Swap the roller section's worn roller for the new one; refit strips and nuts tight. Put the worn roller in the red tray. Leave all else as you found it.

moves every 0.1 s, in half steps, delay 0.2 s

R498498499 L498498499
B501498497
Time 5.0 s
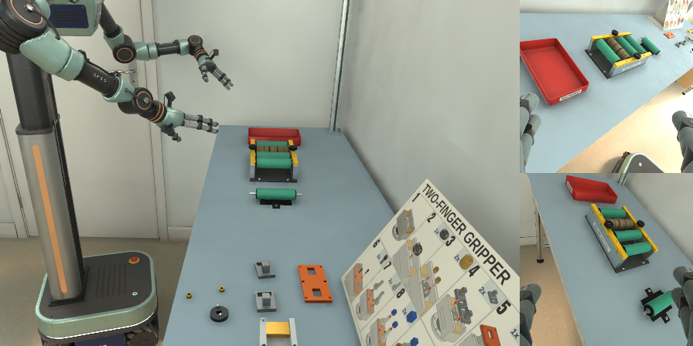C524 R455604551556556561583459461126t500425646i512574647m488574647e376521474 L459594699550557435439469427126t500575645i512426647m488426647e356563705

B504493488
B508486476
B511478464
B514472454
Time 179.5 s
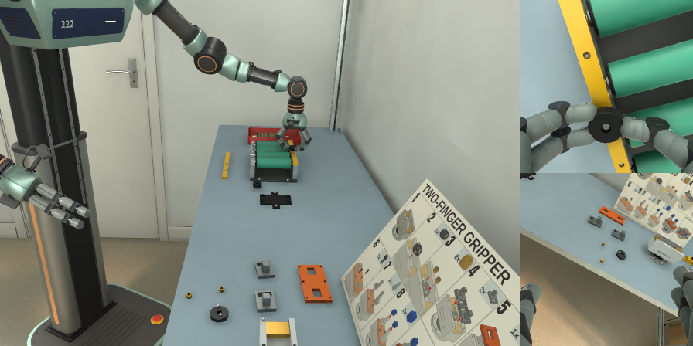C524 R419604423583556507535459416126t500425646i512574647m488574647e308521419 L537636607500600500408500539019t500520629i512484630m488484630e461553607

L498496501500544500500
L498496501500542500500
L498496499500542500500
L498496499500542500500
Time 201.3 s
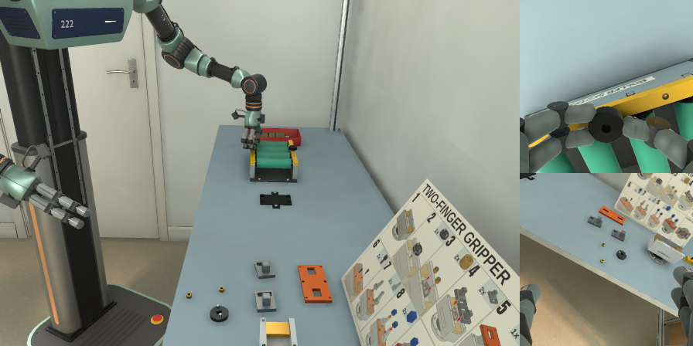C524 R419603423583556507535459416126t500425646i512574647m488574647e308521419 L500635606501600500547500588021t500521629i512483630m488483630e429555636

L498500499500610500500
L498500499500610500500
L498500499500602500500
L498500499500564500500
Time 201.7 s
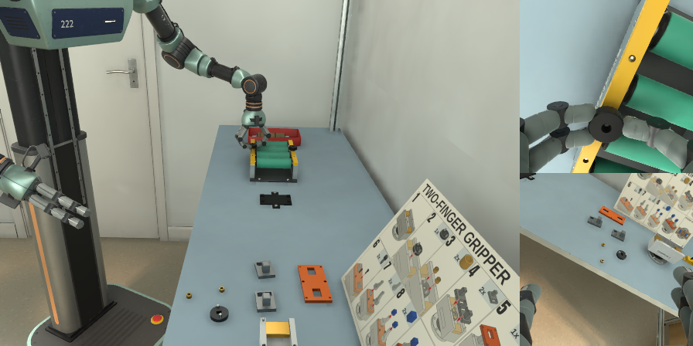C524 R419603423583556507535459416126t500425646i512574647m488574647e308521419 L500635606500600500597500524020t500521629i512483630m488483630e429555635

L498500499500524500500
Lt500492497i500506498
hold
Lt500494498i500504499m500504499
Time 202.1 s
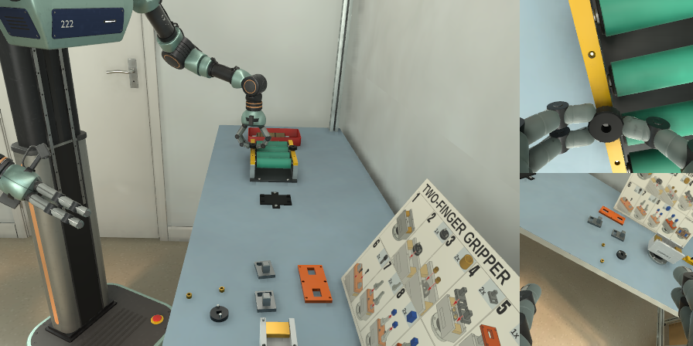C524 R419603423583556507535459416126t500425646i512574647m488574647e308521419 L500635606500600500597500475020t500521629i512483630m488483630e429555635

L498500499500496500500t500498499i500502499m500501499
L498500499500494500500t500501500i500499500m500499500
L498500501500494500500t500502500i500498500m500498500
L498500501500486500500t500503500i500497500m500497500
L498500499500450500500t500504500i500496500m500496500
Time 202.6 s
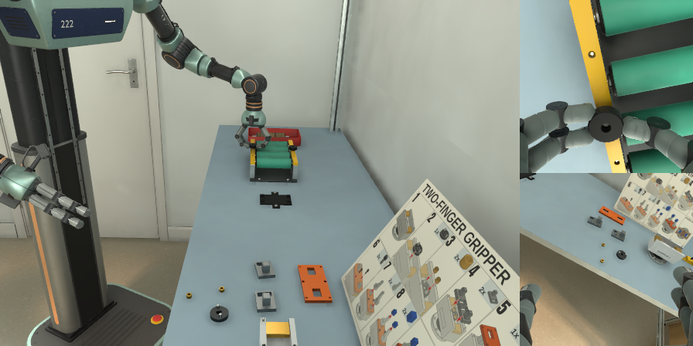C524 R419603423583556507535459416126t500425646i512574647m488574647e308521419 L500635606500600500597500477022t500521629i512482630m488482630e429555635

L500500500500412500500
L499498502500394500500
L499498502500390500500t500501500i500498500m500498500
L499498502500388500500t500499500
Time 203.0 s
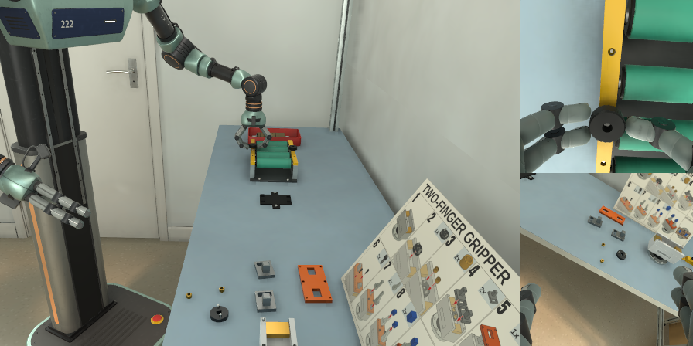C524 R419604422583556507535459416126t500425646i512574647m488574647e308521419 L500635606500600499599500513030t500525629i512478630m488479630e429555635

L498498501500388500500t500499500
L498498501500388500500
L499498502500390500500
L500498500500390500500
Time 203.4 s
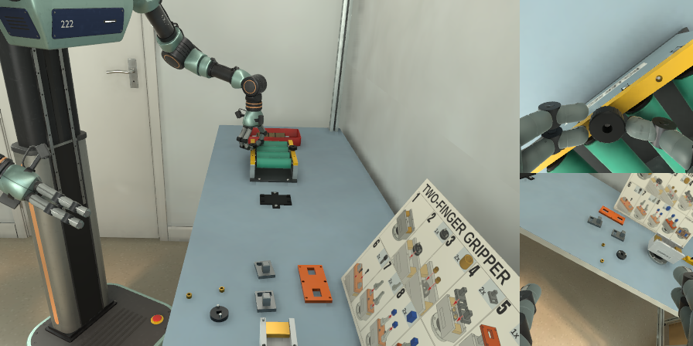C524 R419603423583556507535459416126t500425646i512574647m488574647e308521419 L500635606500600500557500582032t500525629i512477630m488477630e429555635

L498500499500392500500
L498500501500390500500
L499498502500390500500
L499498502500388500500
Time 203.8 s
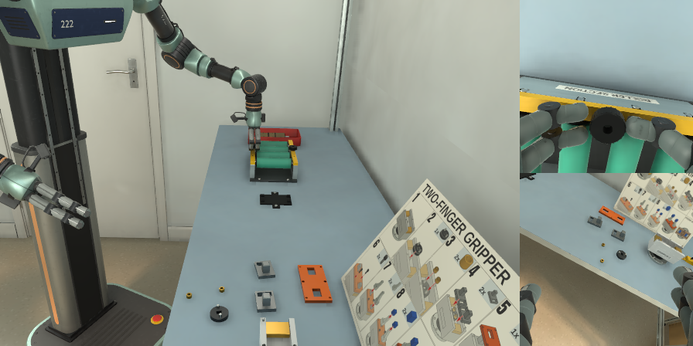C524 R419603423583556507535459416126t500425646i512574647m488574647e308521419 L500635606500600500478500597031t500525629i512476630m488477630e429555635

L498498501498388499500
L498498501498390499500
L498498499500390500500
L498500499500392500500
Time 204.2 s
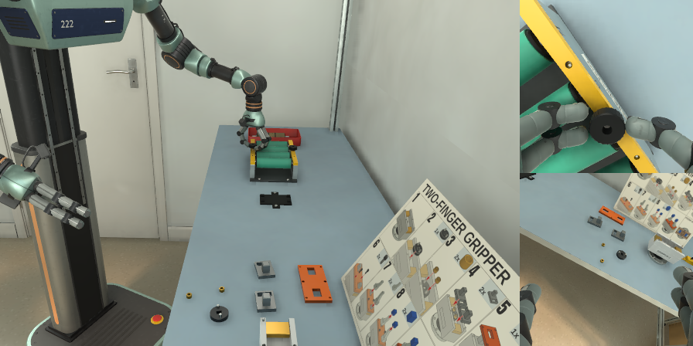C524 R419603422583556507535459416126t500425646i512574647m488574647e308521419 L500635606500600500413500549031t500525629i512476630m488477630e429555635

L500500500500390500500
L499498502500390500500
L498498501498388499500
L498498501498388499500
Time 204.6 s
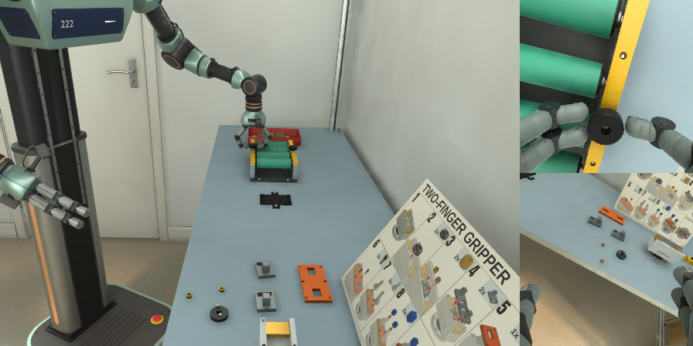C524 R419603423583556507535459416126t500425646i512574647m488574647e308521419 L500635606500600500405500469031t500525629i512476630m488477630e429555635

L498498501500390500500
L500498500500388500500
L500500500500390500500
L498500501500390500500
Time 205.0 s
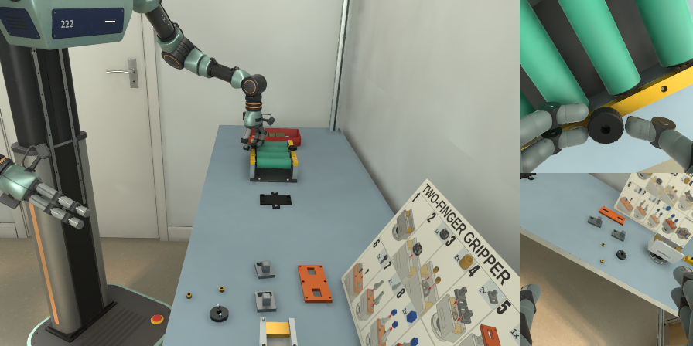C524 R419603423583556507535459416126t500425646i512574647m488574647e308521419 L500635606500600500460500408031t500525629i512476630m488477630e429555635

L498498501500390500500
L499498502500390500500
L500498500500398500500
L498498499500436500500
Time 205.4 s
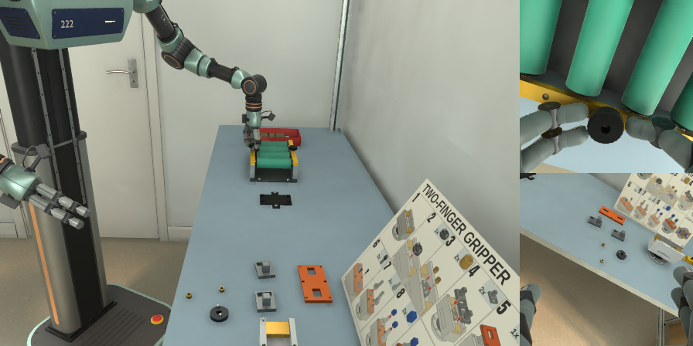C524 R419603422583556507535459416126t500425646i512574647m488574647e308521419 L500635606500600500541500409031t500525629i512476630m488477630e429555635

hold
hold
hold
L498498501500502500500t500495500i500505500m500504500
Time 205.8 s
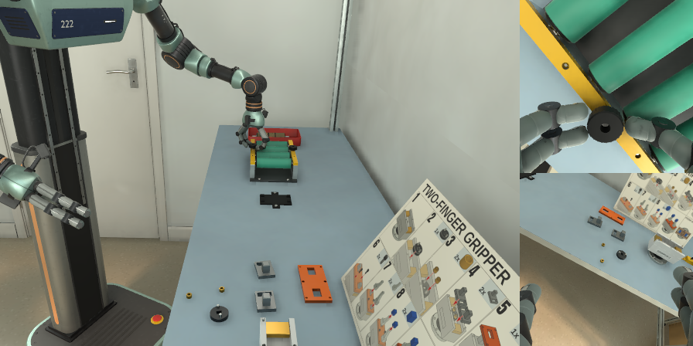C524 R419603423583556507535459416126t500425646i512574647m488574647e308521419 L500635606500600500579500439031t500525629i512476630m488477630e429555635

L498498501500504500500
L499498502500506500500t500495500m500504501
L499498502500506500500t500502500i500505500m500504501
L498498501500506500500i500499500m500504500
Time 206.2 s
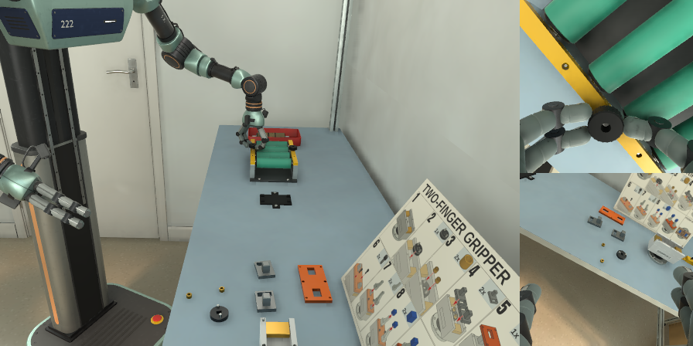C524 R419603423583556507535459416126t500425646i512574647m488574647e308521419 L500635606500600500578500437025t500522630i512480630m488480630e429555635

L498498501500512500500t500500499i500501499m500501499
L499498502498548499500t500496498i500503498m500502498
L500498500498588499500t500493497i500505498m500504498
L498498499500606500500
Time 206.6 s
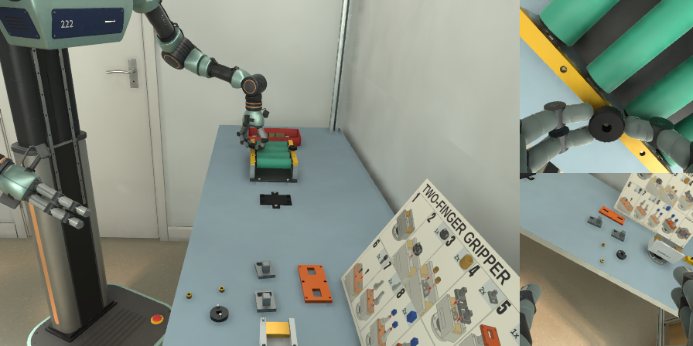C524 R419603423583556507535459416126t500425646i512574647m488574647e308521419 L500635606500600500570500429024t500523629i512481630m488482630e429555635

L498498499501610498500t500495498i500503499m500503499
L498498501501610498500t500495498i500504499m500504499
L498498501500612500500m500505498
L498498501500612500500t500494497i500505498
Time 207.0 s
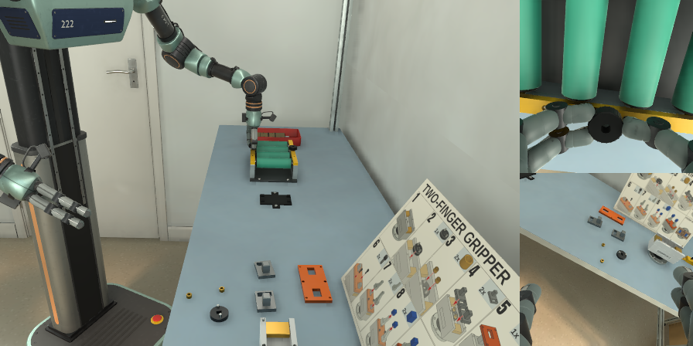C524 R419603423583556507535459416126t500425646i512574647m488574647e308521419 L500635606500600500500500400022t500521629i512482630m488483630e429555636

L500500500500610500500t500492497i500507498m500506498
L500500500500610500500
L498498499500610500500
L498498501500612500500
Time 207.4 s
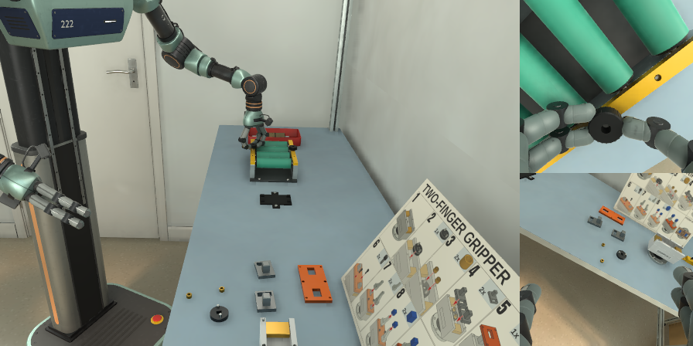C524 R419603423583556507535459416126t500425646i512574647m488574647e308521419 L500635606500600500426500432021t500521629i512483630m488483630e429555635

L499500502500612500500
L500500500500612500500
L500500500500610500500
L500500500500610500500
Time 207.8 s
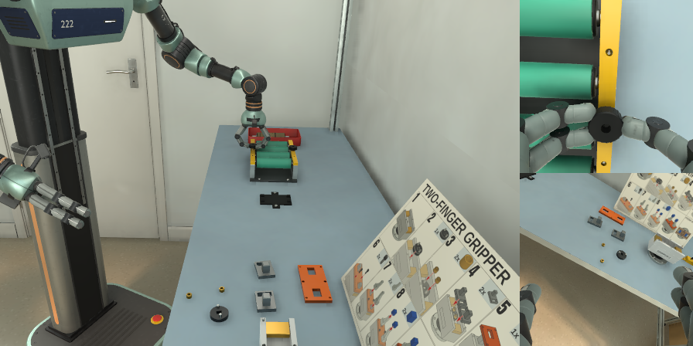C524 R419603423583556507535459416126t500425646i512574647m488574647e308521419 L500635606500600500400500510021t500521629i512483630m488483630e429555635

L498500499500608500500
L498500499500610500500
L500500500500614500500
L498500499500610500500
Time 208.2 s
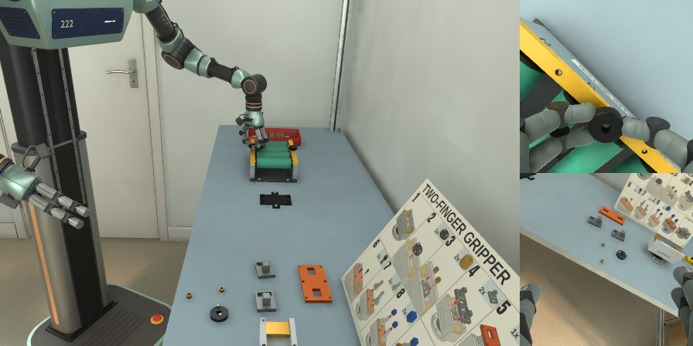C524 R419603423583556507535459416126t500425646i512574647m488574647e308521419 L500635606500600500439500580020t500521629i512483630m488483630e429555635

L498500499500610500500
L498500499500610500500
L498500499500612500500
L498500499500608500500
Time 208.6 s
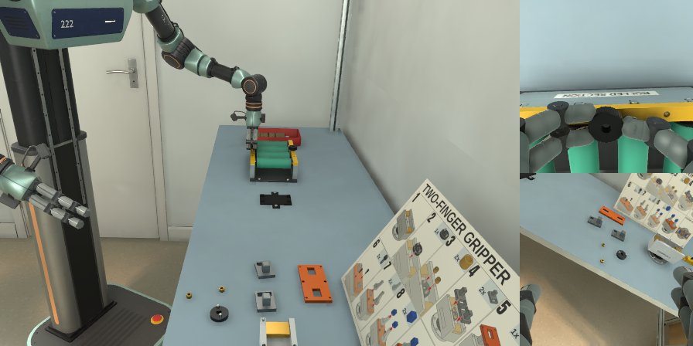C524 R419603423583556507535459416126t500425646i512574647m488574647e308521419 L500635606500600500519500598020t500521629i512483630m488483630e429555635

L498500499501612498500
L498500499501612498500
L498500499500612500500
L498500499500610500500
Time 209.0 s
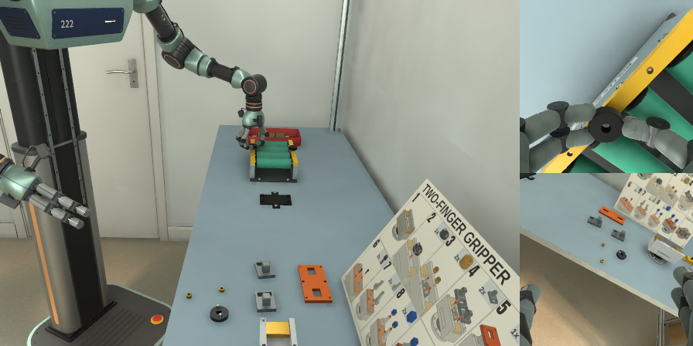C524 R419603423583556507535459416126t500425646i512574647m488574647e308521419 L500635606500600500585500553020t500521629i512483630m488483630e429555635

L498500499500602500500
L498500499500564500500
hold
L498500499501504498500
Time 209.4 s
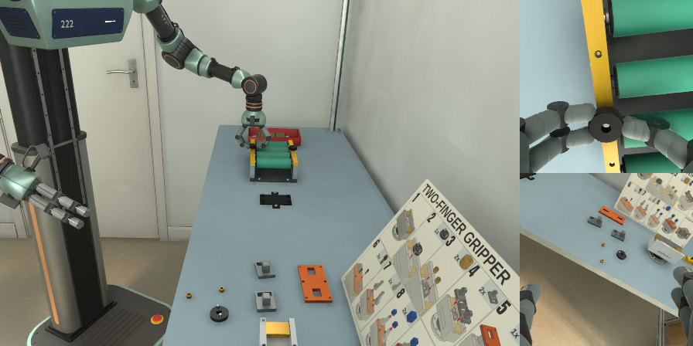C524 R419603423583556507535459416126t500425646i512574647m488574647e308521419 L500635606500600500598500480020t500521629i512483630m488483630e429555635

hold
hold
L498500501500496500500t500494497i500505498m500505498
L498500501500494500500t500498499i500502499m500502499
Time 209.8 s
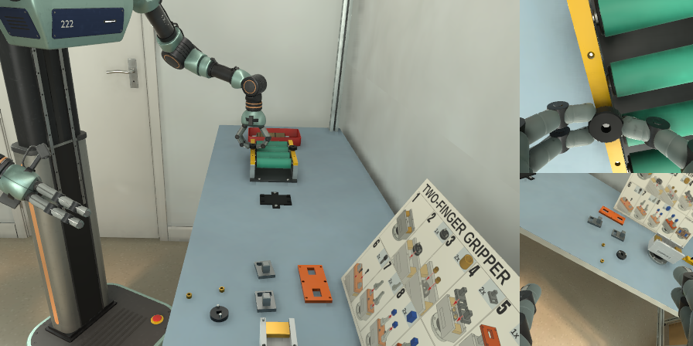C524 R419603423583556507535459416126t500425646i512574647m488574647e308521419 L500635606500600500597500475020t500521629i512483630m488483630e429555635

L498500499500494500500t500501500i500499500m500499500
L498498499500488500500t500502500i500498500m500498500
L498500499500450500500t500503500i500496500m500497500
L499500502500410500500t500504500i500496500m500496500
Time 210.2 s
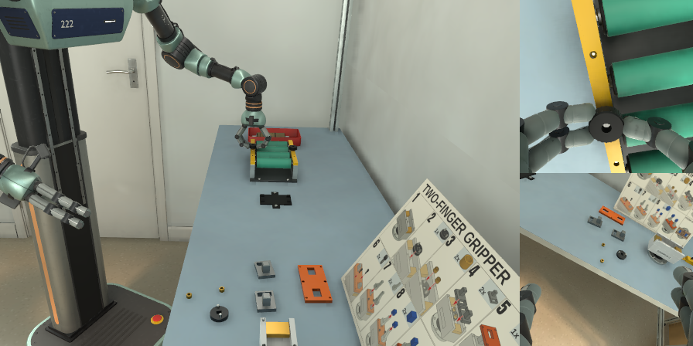C524 R419603423583556507535459416126t500425646i512574647m488574647e308521419 L500635606500600500598500479023t500522629i512482630m488482630e429555635

L499498502500394500500t500504500i500496500m500496500
L499498502500390500500t500502500i500497500m500496500
L498498501500388500500t500499500
L498498501500388500500t500499500
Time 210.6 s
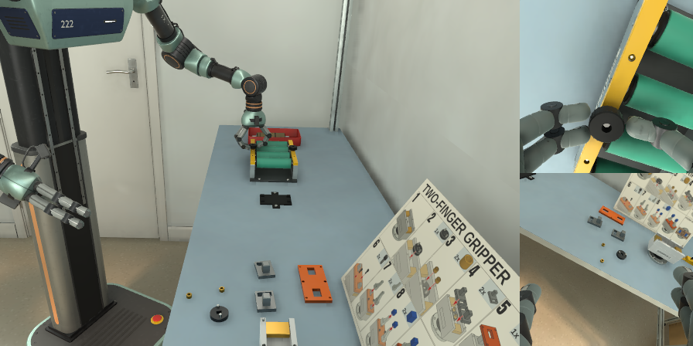C524 R419603422583556507535459416126t500425646i512574647m488574647e308521419 L500635606500600500591500542031t500526629i512478630m488478630e429555635

L499498502500388500500
L499498502500388500500
L500498500500388500500
L498498499500388500500
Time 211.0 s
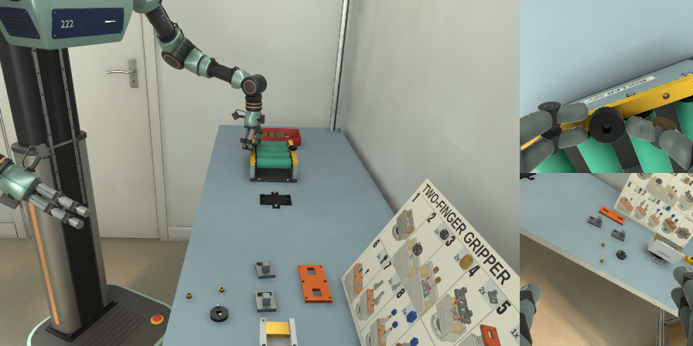C524 R419603423583556507535459416126t500425646i512574647m488574647e308521419 L500635606500600500530500595032t500526629i512476630m488476630e429555635

L498500501500390500500
L498500501498392499500
L500498500498390499500
L499498502500388500500
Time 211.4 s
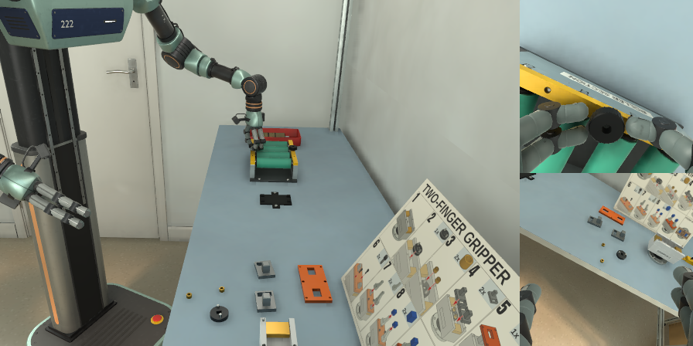C524 R419603422583556507535459416126t500425646i512574647m488574647e308521419 L500635606500600500450500586032t500526629i512476630m488476630e429555635

L498498501500388500500
L498498501500388500500
L498498499500390500500
L500500500500390500500
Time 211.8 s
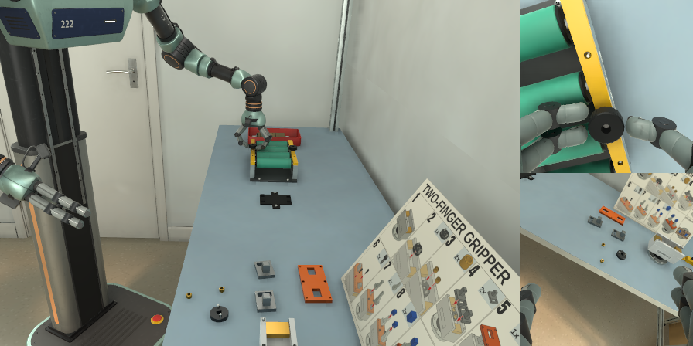C524 R419603423583556507535459416126t500425646i512574647m488574647e308521419 L500635606500600500402500520032t500526629i512476630m488476630e429555635

L500500500500390500500
L498498501500390500500
L498498501498386499500
L498498501498390499500
